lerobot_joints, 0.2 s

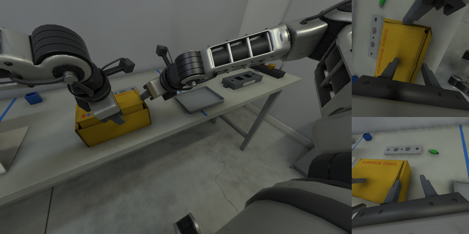R joints 119 53 -121 124 -128 44 70, 510 -145 93, 72 30 -62, 37 -93 -2, 50. L joints 109 18 -97 106 -100 75 5, 457 -19 96, 46 -14 -88, -89 -10 -44, 60. Torso joints 257. Base. Head -28 42. Camera 112 -39 337, 66 -35 -67, -47 -88 0
{"right_j1.pos": 119.2, "right_j2.pos": 53.2, "right_j3.pos": -121.2, "right_j4.pos": 123.7, "right_j5.pos": -128.4, "right_j6.pos": 43.6, "right_j7.pos": 70.2, "right_grip.pos": 46, "left_j1.pos": 108.8, "left_j2.pos": 18.1, "left_j3.pos": -96.9, "left_j4.pos": 106.1, "left_j5.pos": -100.4, "left_j6.pos": 74.8, "left_j7.pos": 5.0, "left_grip.pos": 55, "t1.pos": 256.5, "forward.pos": 0.0, "left.pos": 0.0, "turn_left.pos": 0.0, "pan.pos": -28.0, "tilt.pos": 41.9}

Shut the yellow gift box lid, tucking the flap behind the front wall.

{"right_j1.pos": 118.5, "right_j2.pos": 52.2, "right_j3.pos": -121.8, "right_j4.pos": 123.2, "right_j5.pos": -128.5, "right_j6.pos": 44.4, "right_j7.pos": 70.2, "right_grip.pos": 46, "left_j1.pos": 107.7, "left_j2.pos": 17.7, "left_j3.pos": -98.1, "left_j4.pos": 106.9, "left_j5.pos": -102.4, "left_j6.pos": 74.2, "left_j7.pos": 6.5, "left_grip.pos": 54, "t1.pos": 255.9, "forward.pos": 0.1, "left.pos": 0.1, "turn_left.pos": 0.0, "pan.pos": -28.0, "tilt.pos": 41.9}
